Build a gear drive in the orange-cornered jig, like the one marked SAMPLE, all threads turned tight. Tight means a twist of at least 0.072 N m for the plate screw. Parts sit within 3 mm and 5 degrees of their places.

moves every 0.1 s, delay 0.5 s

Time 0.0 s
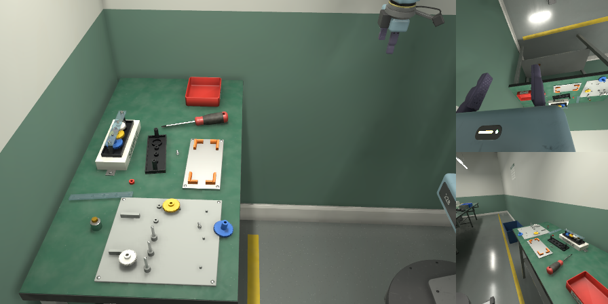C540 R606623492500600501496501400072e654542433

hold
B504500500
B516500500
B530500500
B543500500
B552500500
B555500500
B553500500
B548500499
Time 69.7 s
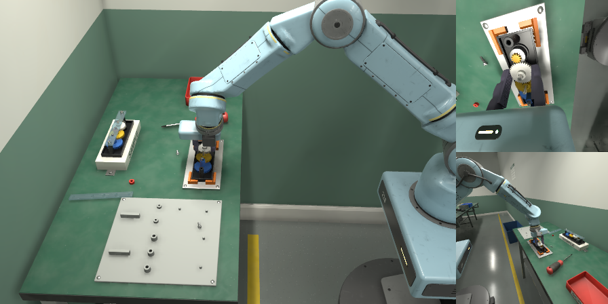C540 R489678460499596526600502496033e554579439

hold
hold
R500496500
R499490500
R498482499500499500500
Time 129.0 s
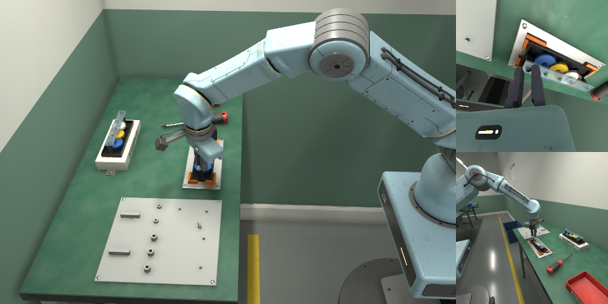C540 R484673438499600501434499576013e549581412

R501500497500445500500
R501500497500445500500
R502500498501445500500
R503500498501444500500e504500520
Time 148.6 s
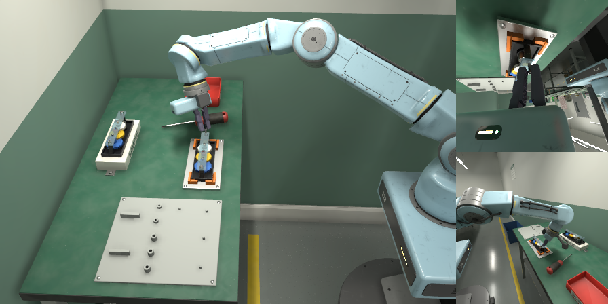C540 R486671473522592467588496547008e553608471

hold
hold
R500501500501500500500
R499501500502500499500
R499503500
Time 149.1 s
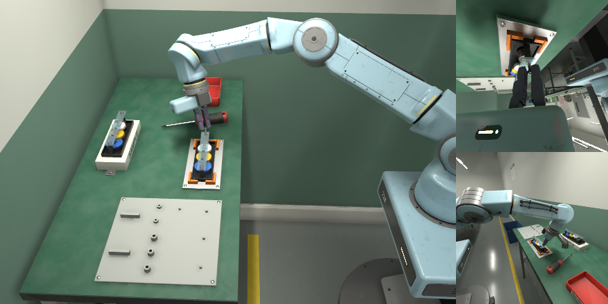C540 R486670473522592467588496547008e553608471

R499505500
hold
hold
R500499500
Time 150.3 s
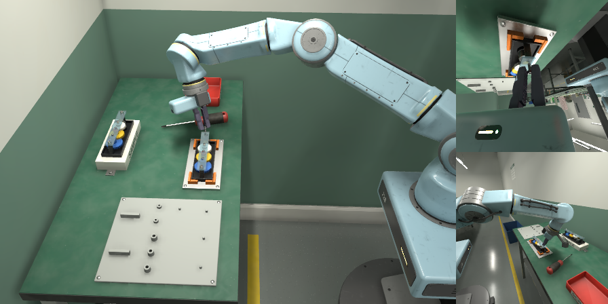C540 R486670473523592469588494547008e552608470

hold
hold
hold
R501500501
R502501502
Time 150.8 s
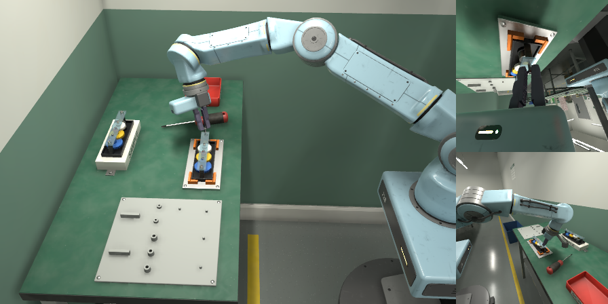C540 R486670472522592469588495547008e553607470

R501502502
R500503501501500500500
R500503501
hold
hold
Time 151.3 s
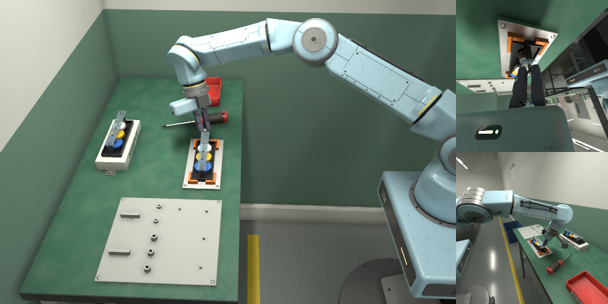C540 R486671472522592469588495547008e553608471

R500500500500500500500
hold
hold
hold
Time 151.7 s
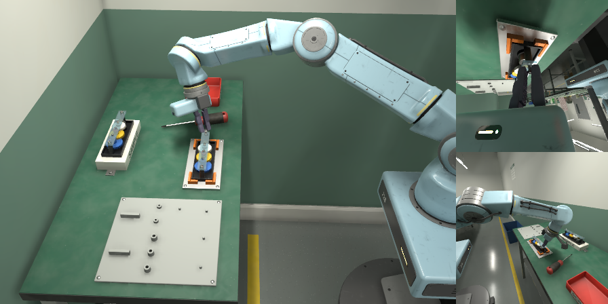C540 R487672472522592469588495547008e553608471

R500500500500500500510
R500500500500500500507
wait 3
R501501501
R502501502
hold
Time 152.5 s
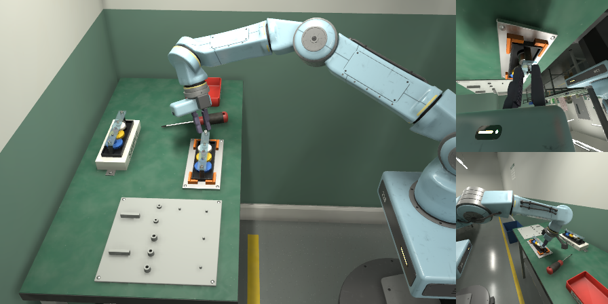C540 R487672472522592469588495547016e553608471

hold
R500498500
R500497500502499501500
R501499500510493507500e512483506
R501500499517485514500
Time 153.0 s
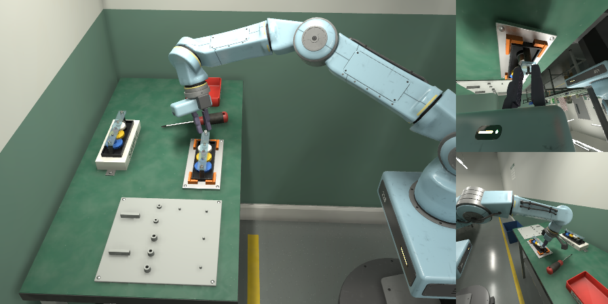C540 R487672473522592469588495547015e553607471

R500500499519478519500
R499503499516473518500
R499504501508467511500
R498502501502465504500e505502507
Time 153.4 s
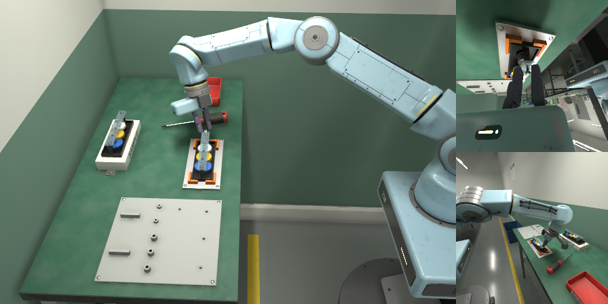C540 R487671473522593470588495548015e554606471

R498501500500477501500
R499501500500492500485
hold
hold
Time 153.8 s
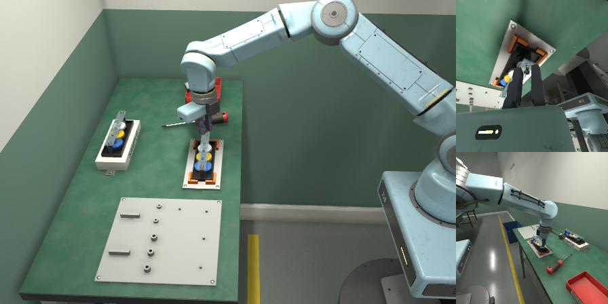C540 R487672473503600499570499572015e562593473

hold
hold
hold
R501501500500522500500
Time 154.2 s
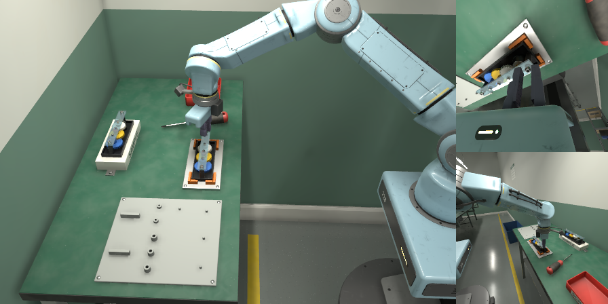C540 R487673473499600501541499591012e563594475

R502501499500543500500e496487485
R502501498500551500500e492479472
R501501498500551500500
R501501498500552500500
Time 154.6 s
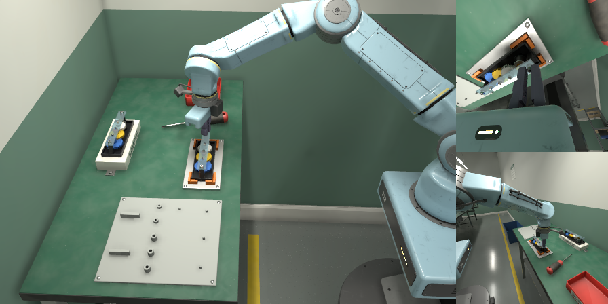C540 R486673472499600501541499591008e563594475

R500501498500552500500
R500501498500552500500
R500501498500551500500
R499501498500553500500
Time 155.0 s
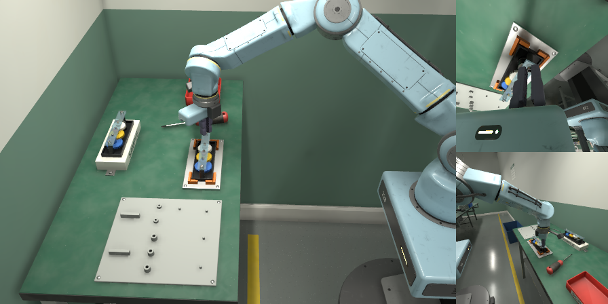C540 R487673472499600501580500560008e561589469

R499501498500554500500
R498501498500555500500
R498501499500555499500
R498501499500554499500
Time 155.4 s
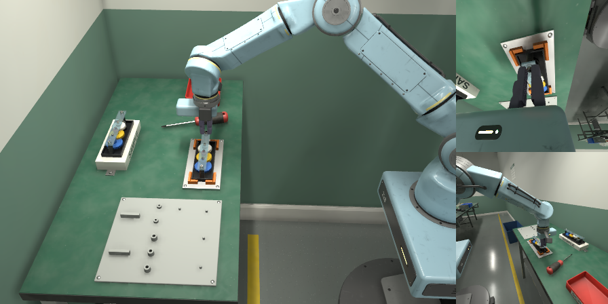C540 R487673471499600501597501476008e559585461

R498501499500555500500
R498501500500554500500
R498501500500554500500
R498501501500555500500
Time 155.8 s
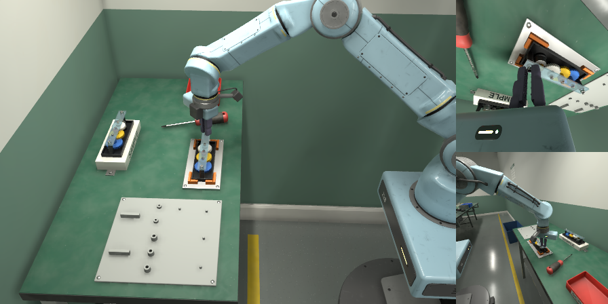C540 R487673470499600501548501412008e557583455

R498501501500554500500
R498501501500554500500
R499501502500554500500
R499501502500555500500
